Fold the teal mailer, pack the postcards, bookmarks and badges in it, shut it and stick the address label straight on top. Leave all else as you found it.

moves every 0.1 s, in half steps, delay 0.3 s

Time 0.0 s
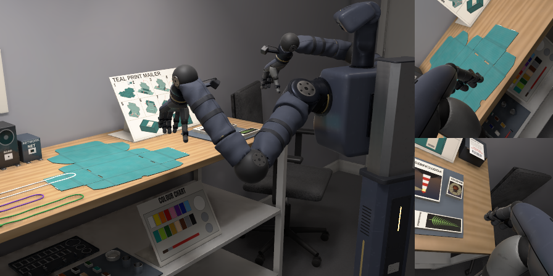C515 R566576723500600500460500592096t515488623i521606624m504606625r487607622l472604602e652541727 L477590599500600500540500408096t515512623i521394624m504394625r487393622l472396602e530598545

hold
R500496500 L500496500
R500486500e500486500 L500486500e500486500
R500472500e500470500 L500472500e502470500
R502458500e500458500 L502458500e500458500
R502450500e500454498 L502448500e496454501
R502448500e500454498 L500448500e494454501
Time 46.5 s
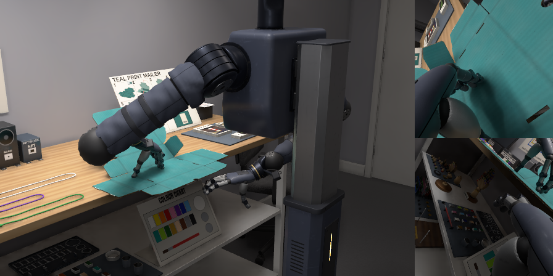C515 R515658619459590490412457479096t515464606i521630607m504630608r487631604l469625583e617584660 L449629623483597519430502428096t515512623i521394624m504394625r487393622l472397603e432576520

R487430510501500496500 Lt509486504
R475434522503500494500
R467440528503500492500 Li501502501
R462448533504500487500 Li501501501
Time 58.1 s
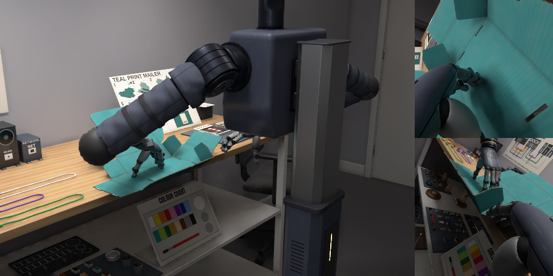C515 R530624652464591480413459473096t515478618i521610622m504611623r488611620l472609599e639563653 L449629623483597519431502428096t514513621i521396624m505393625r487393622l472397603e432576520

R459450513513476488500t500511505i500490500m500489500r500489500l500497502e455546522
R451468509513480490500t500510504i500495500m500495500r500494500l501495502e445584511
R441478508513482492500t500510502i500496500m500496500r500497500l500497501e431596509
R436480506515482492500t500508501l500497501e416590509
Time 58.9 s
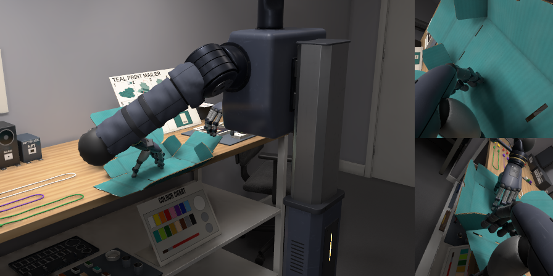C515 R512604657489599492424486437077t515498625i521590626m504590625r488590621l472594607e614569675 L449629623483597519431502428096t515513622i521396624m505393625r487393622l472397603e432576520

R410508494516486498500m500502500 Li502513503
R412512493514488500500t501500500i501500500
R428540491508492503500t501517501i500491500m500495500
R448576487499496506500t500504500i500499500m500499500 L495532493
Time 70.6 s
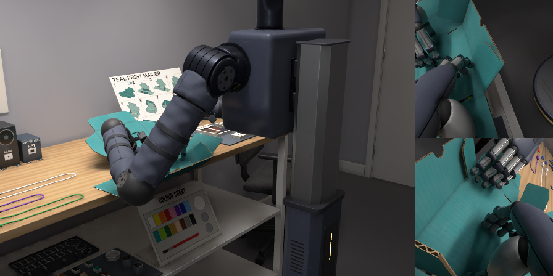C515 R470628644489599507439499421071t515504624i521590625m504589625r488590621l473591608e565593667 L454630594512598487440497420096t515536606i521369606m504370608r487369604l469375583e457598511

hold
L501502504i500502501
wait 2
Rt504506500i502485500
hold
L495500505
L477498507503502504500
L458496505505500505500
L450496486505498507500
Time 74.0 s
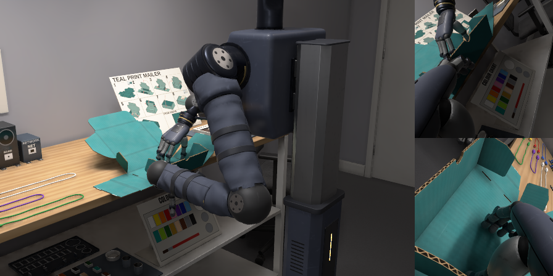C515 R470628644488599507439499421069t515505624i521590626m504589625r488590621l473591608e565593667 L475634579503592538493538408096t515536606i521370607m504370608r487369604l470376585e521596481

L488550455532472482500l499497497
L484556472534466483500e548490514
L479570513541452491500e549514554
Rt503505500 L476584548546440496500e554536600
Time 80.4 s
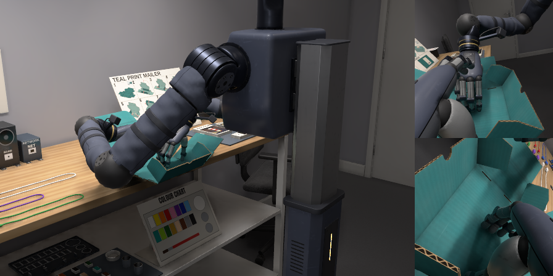C515 R470628644489599507439499421069t515505625i521588626m504589625r488590621l473591608e565593667 L453606607562578510461542418096t516536607i521370607m504370608r487369604l469375583e443588513

Lt492458482r495495495l490501499
Lt491485495i501499499m500497497r498497496l494500498
Lt493492497
Ri502495501 L489506508498500498500t496495497
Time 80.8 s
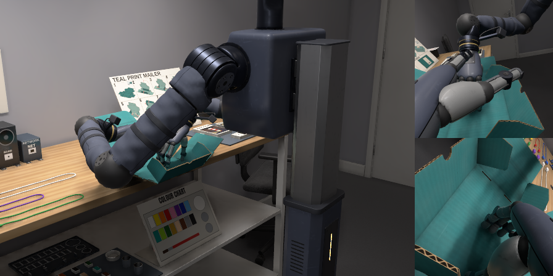C515 R470628644489599508438499421069t515505625i521589625m504589625r488590621l473591608e565593667 L453606607562578511461542418066t580431595i533355594m505346601r479355597l457376583e443588513

L462524517493500493500t497496497
Rt501495500 L437540528491500489500
Ri503495501 L428546532488502487500
L426546532488502487500
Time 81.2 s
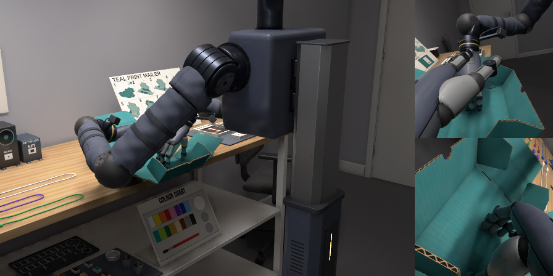C515 R470628644489599508438499421069t515505624i521589625m504589625r488590621l473591608e565593667 L452606607562578510461542418050t569414588i534354594m505343597r477352594l451376582e443588514

L428544532488500487500
Ri502496501 L441542524489500489500
Rt501497500 L484530500
L523520477
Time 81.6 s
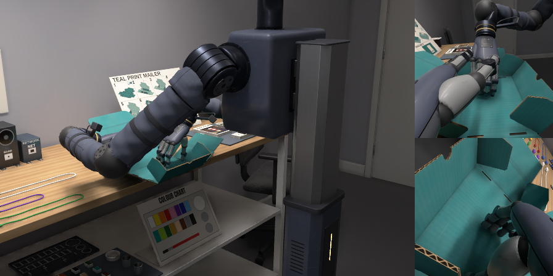C515 R470628644489599507438499421071t515504624i521589625m504589625r488590621l473591608e565593667 L439614612569572504464539415049t568412586i534355594m505343598r477352593l451376582e440586529

L546510466
L550504469503498504500
L549504477507500509500e517516431
L548512480508500511500
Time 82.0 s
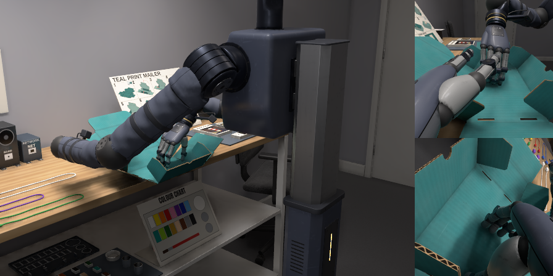C515 R470628644489599507438499421071t515504624i521589625m504589625r488590621l473591608e565593667 L435620612573569500466537413049t568412586i534355594m505343598r477352593l451376582e439585535

Rt501497501 L544520482507500509500l500502502
L542524482505500507500
L542528482503500504500l499502502
Ri503496501 L537528487500500502500l498500499
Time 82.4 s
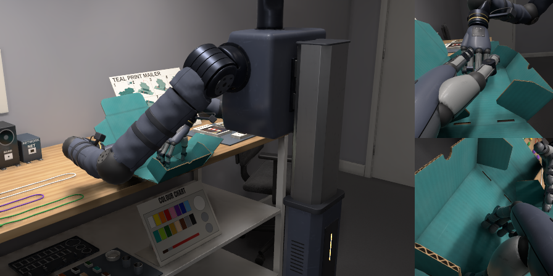C515 R470628644489599507438499421071t515504624i521589625m504589625r488590621l473591608e565593667 L445620606568573505464539415049t568412586i534355594m505343598r477352593l451375580e443589521

Rt501497499 L518532500508500511500l498499497
L502536514515500518500l498499497
L495532527512500517500l498499497
R509532505 L495528535508500511500l498499496
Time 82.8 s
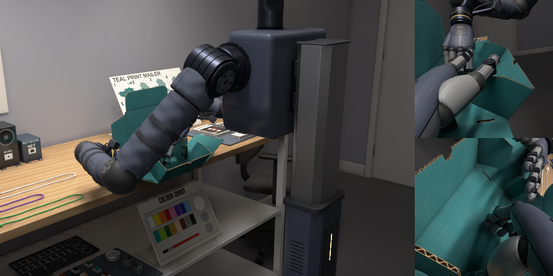C515 R470628644489599508438500421070t515504625i521589625m504589625r488590621l473591608e565593667 L454624603563577509462541417049t568412586i534355594m505343598r477352593l452377584e448592512

R506514501 L493522527503500506500t500502503l498498495
R504490499 Ll499497494
R504452499t500501500 Lt501504505l499497494
R503412504i500498500 L498516500498500500500t501505506l500497493
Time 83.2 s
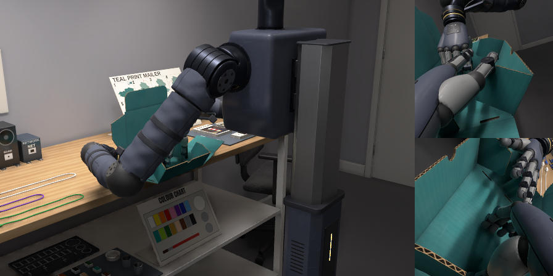C515 R470628644489599508438499421070t515504624i521589625m504589625r488590621l473591608e565593667 L454628607553583518456545422046t569409583i534355594m505343598r477352593l450378584e450594513

R505390507t499502500i498503499 L498522512501500504500l500497493
R515390510496502501500 L498528529503500508500t499504505m497504506l500497493
R559428520482514502500 L498530533503500510500t498504505l500497494
R602472525471528506500t500501500 L495530527503500508500t499505506l500498494
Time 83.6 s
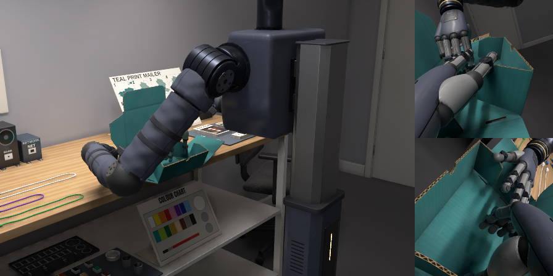C515 R472619645492599510438503421068t516503624i524585626m504586626r488590621l473591608e563590670 L453628609552583519455545423048t569410584i534355594m509339592r477352593l450376581e449594514

R622496522465536509500i499501500 L499530520503502506500t501507506
R619504517465536511500 L500528514501502504500t504508506
R598514509471534512500 Lt505508505
R577518502477532511500e646458463 L500524498t505508505
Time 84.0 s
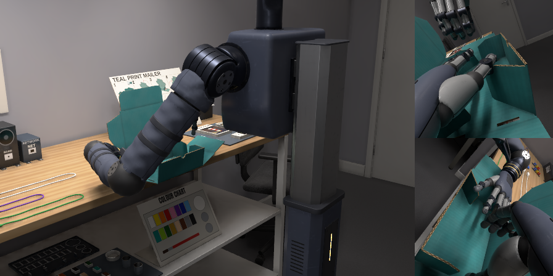C515 R483603647489599500431492428071t515504624i522589625m504589625r488590621l473592608e575587675 L452630615546586523453546425046t565409585i534355594m506343598r477352593l450373577e450595518

R566520499481530513500e627452457 Lt505508505l500499497
R562524498482530515500e615458442 Lt506509505
R554534495482532516500e598476420
R548540494482532518500e580504391 Lt506509505l499499497
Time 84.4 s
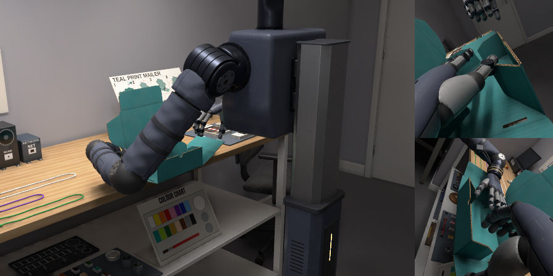C515 R505605648478596483417472451070t515504624i521589625m504589625r488590621l473592608e611581668 L452630618544586525451546426047t566411586i534355594m506343598r477352593l450373577e450595520

R543546492483534520500e565524364 Lt506509505l499499497
R539566487481542525500 L499524494t506509505l499499497
R534588481480550531500e521546304 Lt507509505l500499497
R511606478484556534500e480554303 Ll500499497
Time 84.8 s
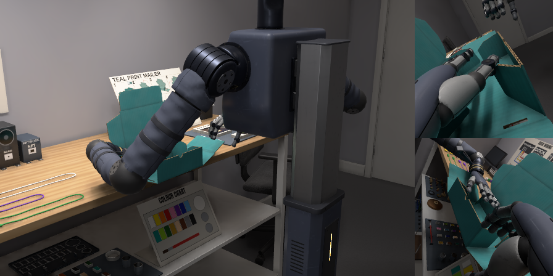C515 R515609648463590478414458472070t515504624i521589625m504589625r488590621l473592608e632576651 L452630618544586525451546426048t567411587i534355594m506343598r477352593l450373577e450595520

R483618478492558533500e434562319 Ll500499497
R465624476494556531500e395566334 Lt505509505l500499497
R460622475494554531500e373558361 Lt506510505l500499497
R469582482497538521500e406534418 Lt505510505
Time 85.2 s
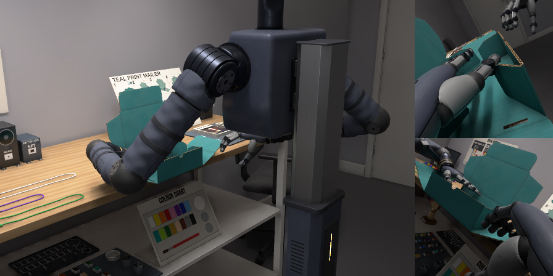C515 R523624645439577482421439507070t515504624i521589625m504589625r488590621l473592608e636586612 L452630618544586525451546426049t569412586i534355594m506343598r477352593l450373577e450595520

R485534492e460512471 Lt505509505
Re496502497
Lt505509506l500499496
Ll500499496
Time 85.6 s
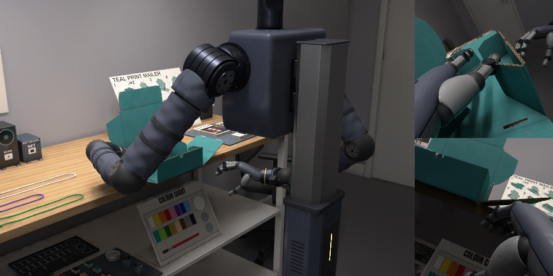C515 R515649640419558508449424539070t515504624i521589625m504589625r488590621l473592608e614597584 L452630618544586525451546426048t569412586i534355594m506343598r477352593l450374578e450595520

Ll500499496
Lt504509507l500499496
R498498498500502500500 Ll500499496
Ll500499496
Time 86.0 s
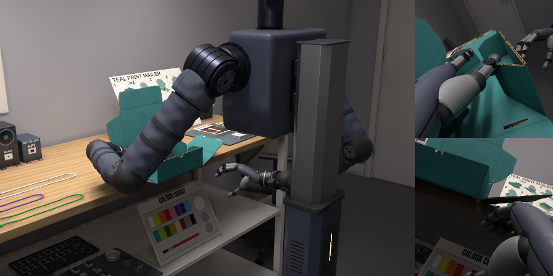C515 R515650640419558509449424540070t515504624i521589625m504589625r488590621l473592608e613598584 L452630618544586524451546426049t569412586i534355594m506343598r477352593l450374578e450595520

Lt504510506l499499496
hold
hold
Lt506510506l500499497
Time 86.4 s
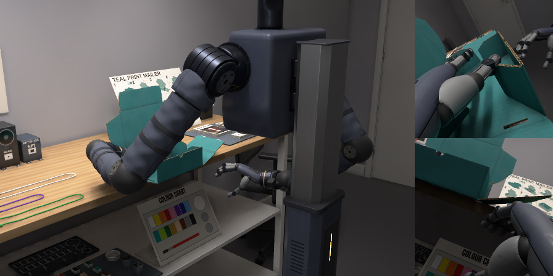C515 R515650640419558510450423540070t515504624i521589625m504589625r488590621l473592608e613597583 L452630618544586525451546426049t569413587i534355594m506343598r477352593l450373577e450595520

R498500500 Lt505509506l500499497
R487500510t500505500i500495500m500495500r500495500l500494501 L501524492t505509505l500499497
R458504532e480524531 L507524489t505509505
R439504544500502500500t500505500i500495500m500495500r500495500l500495500e467534543 L508524487t506510505
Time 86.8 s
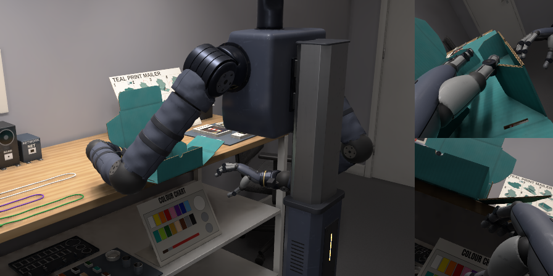C515 R515650640419558510450424540070t515504624i521589625m504589625r488590621l473592608e613597583 L452630618544586524451546426049t568412587i534355594m506343598r477352593l450373577e450595520

R452502537i500499500m500499500r500496500 L507524489t506509506
R476494519502500498500t501514499i500493500m500496499
R493476511501496496500t500502500i500499500m500499500
R500460514503490492500i500499500m500499500 Lt505510506
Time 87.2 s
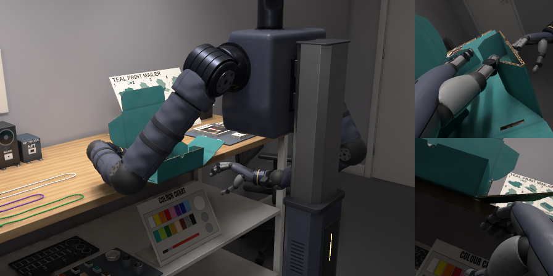C515 R508650646419558511450423540061t515509624i521585625m504585625r488585621l473585609e609601588 L453630617544586524451546426049t568413586i534355594m506343598r477352593l450374578e450596519

R505456522506476481500
R505456526507464473500 Lt506511507
R502454528506456471500e576446708 Lt505510507
R498454529508452471500e543428718 Lt505510507l500499496
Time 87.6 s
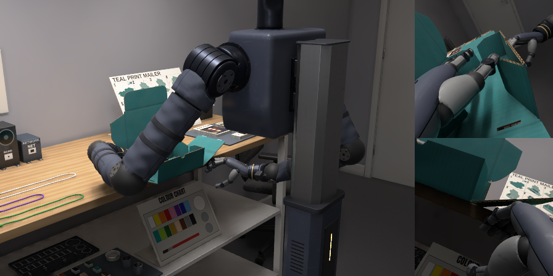C515 R506646649421561509446424538054t515514624i521582625m504583625r488583621l473585609e612602594 L454631617544586525451546426048t568411586i534355594m506343598r477352593l450374578e451596519

R492442531513446474500 Lt504510507
R485426538517438480500i501501500l497507500 Lt504510508
R480420533519430487500l499502500
R473416522516428498500 Lt503510508
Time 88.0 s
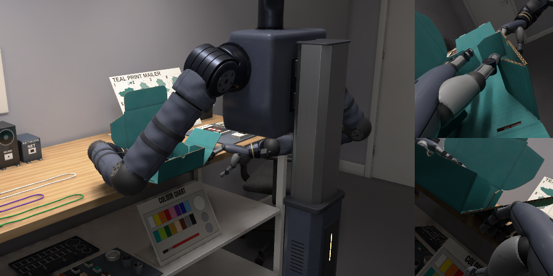C515 R508637653435575490424437514056t515512624i521582625m504583625r488581621l475579609e627591633 L454630617544586524452546426049t570412586i534355594m506343598r477352593l450374578e451596519

R463426507509430507500i500501500l500499500 Lt503510507
R455442496504432514500
R452458484496444515500 Lt503510508
R450466472491460511500e416530517
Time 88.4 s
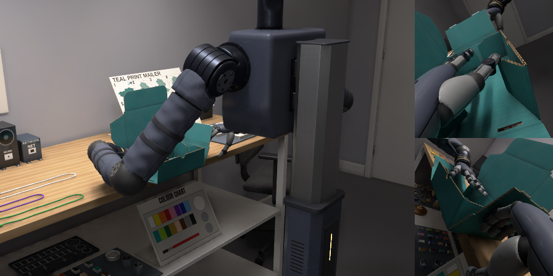C515 R505621659451583473423445468056t515511624i522582625m504582625r488582621l473585609e620577665 L454630617544586524452546426049t570412586i534355594m506343598r477352593l450373578e451596519

R454474470487478512500e436526504
R457482477483492512500 L497522494t503510508l499499497
R457494481487498510500
R456504486496500503500
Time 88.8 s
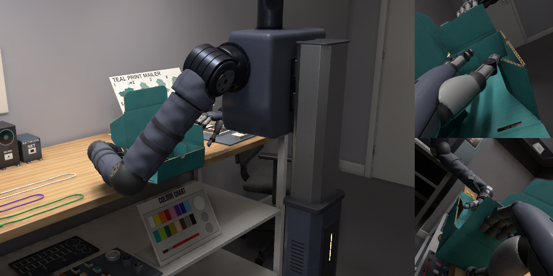C515 R496610656458578454447438442056t515511624i521583625m504582625r488582621l473585609e601584671 L454630617544586524452546426049t569413586i534355594m506343598r477352593l450373577e451596519

R456510488511500491500
R457512492522502481500i499502500 Ll500499496
R461514495531502474500 Ll500499496
R463516497536500469500i500499500
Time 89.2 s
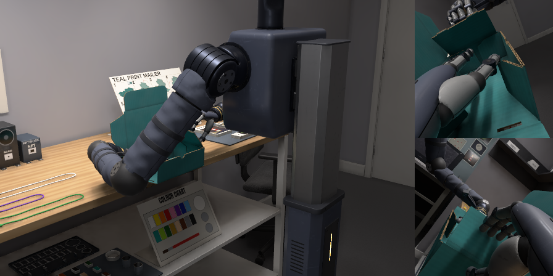C515 R488608651456572446454430445055t515511624i521581625m504582625r488582621l473585609e591589670 L454630617545586524452546426049t569412586i534355594m506343598r477352593l450374578e451596519

R468516500547502476500i500499500m499501501
R474518501559504486500m499501501 Ll499499496
R482520504560506496500 Ll499499496
R485518506557508503500 Ll499499496
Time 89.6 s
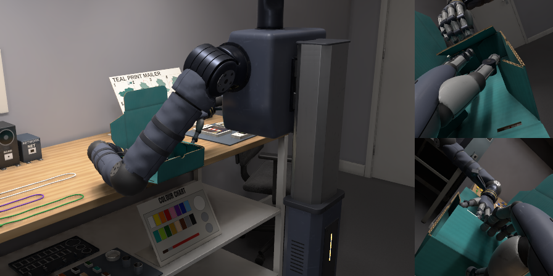C515 R480611650470588463444452433056t515511624i521583625m504582625r488582621l473585609e583584676 L454630617544586524452546426049t569412586i534355594m506343598r477352593l450373578e451596519

R489518506553510505500i500499500m500499500
R491518507553510507500 Lt504510507
R493518509552512509500
R493516511546514510500
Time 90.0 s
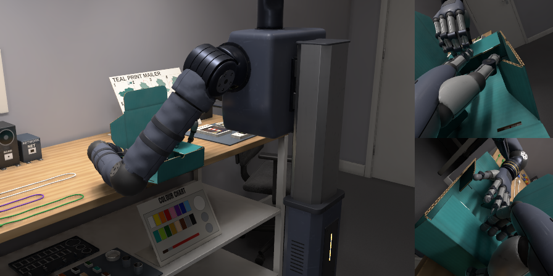C515 R477615653474597503439486422057t515511624i521583625m503583626r488582621l473585609e579579680 L454630617544586524452546426049t569412586i534355594m506343598r477352593l450373578e451596519

R495510509531510508500 Lt504510507
R497506506515504504500i501497500
R497504504
Ri500496500 Lt503509507
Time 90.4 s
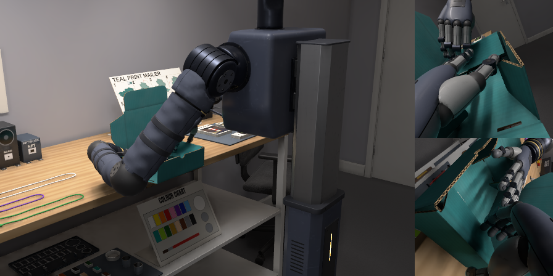C515 R476617655470587539432509427057t515511624i521584625m503583626r488582621l473585609e579581679 L453630617544586524451546426048t568412586i534355594m506343598r477352593l450373577e451596519

Lt503508507
R498504502502500500500t500503500i500498500m501497499r500498500l500498500 Lt502508507l500499497
R498508502507498505500t500505500i500499500m501494499r500495500l500495500 Lt502507507l500499497
R497516504512496513500i499500500l500495500 Lt503508507l500499497
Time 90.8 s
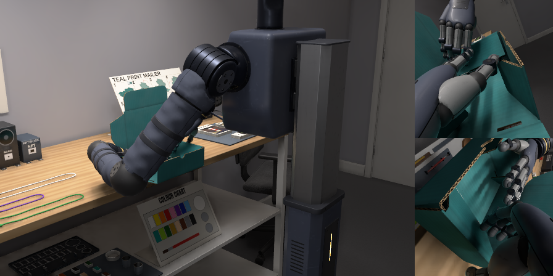C515 R475618656469584545431512429057t515511624i521584625m503583626r488582621l473585609e579582678 L453630617544586525451546426048t568412586i534355594m506343598r477352593l450373577e451596519

R497524506514498516500t500504500i499500500m500495500r500495500l500495500 Lt503508507
R495528509515500518500t500504500i501500500m500496500r500495500l500495500
R493526507512500515500t500504500i501500500m500499500r500495500l500495500 L499518496496500497500t503509506
R493524509509500509500t500504500m500501500r500495500l500495500 L499514494493500495500t504509506
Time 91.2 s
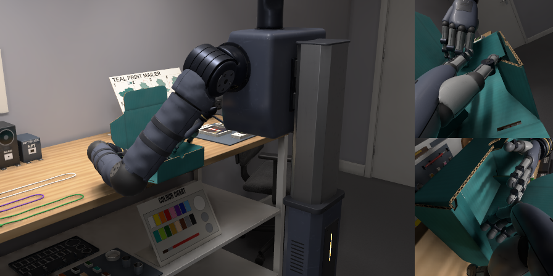C515 R475619656463579549431512429050t515516624i520584625m504577625r488578621l473580609e581583678 L453630617544586525451546426047t568411586i534355594m506343598r477352593l450374578e451596519

R497520506505500505500t500504500r500495500l500495500 L499514496493500495500l500499496
R499518504t500504500r500495500l500495500 L499516496t505508504
R501512504t500504500r500496500l500495500 L499516496497502496500t505507503l499499496
R501506504t500503499i500497500m500499500r500506500l500506500 Ll499499496
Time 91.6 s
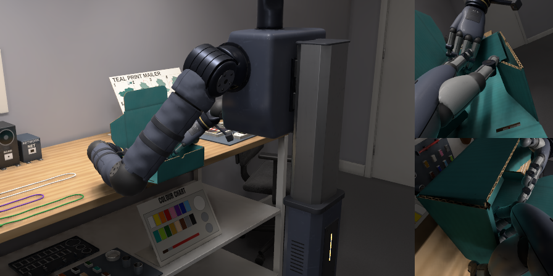C515 R474623658456572555430511430045t515520624i521585625m504577625r488572621l473574609e585586674 L454630616545586523452545425049t567413588i534355594m506343598r477352593l450374578e451596518

R501504504t500505499i500495500m500498500 Lt504505503l499499496
R501504506498498500500i500494500m500496500r500505500l500506500
R503502506496496503500t500504499m500497500 Lt503504502
R503500508496494503500t500503500m500497500r500499500l500499500 Lt503503502l499499496
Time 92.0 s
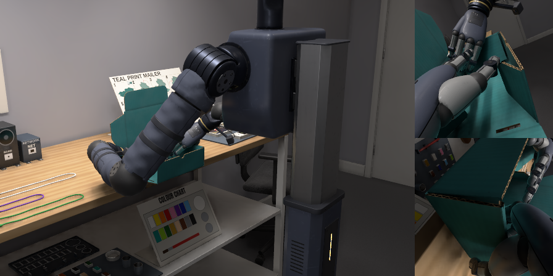C515 R475625658456571555430510429042t515524624i521585625m504577625r488569621l473570609e587586674 L454630616546586523453545425050t567414588i534355594m506343598r477352593l450373578e451596519

R503498506495492505500t500503500i500496500r500498500l500498500 Lt502503502
R501498506493490505500t500503500i500496500 Lt502502502
R501498506495492505500t500504499i500495500m500496499r500498500l500498500 Lt503503502
Rt500505499i500494500m500496499
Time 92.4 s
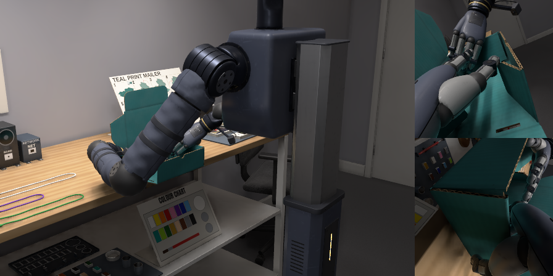C515 R475625659453572552432508427035t515529623i521581625m504576625r488574621l473576609e588584675 L454630616546586523452545425049t567413588i534355594m506343598r477352593l450373577e451596519

Rt500505498i500494499m500495499r500499500l500498500 Lt503503501
Rt500505499i500494499r500499500
Rt501505499i500494499m500495499r500498500l500498500 L498500500500500500500
Rt501506499i500494500 Ll500499497
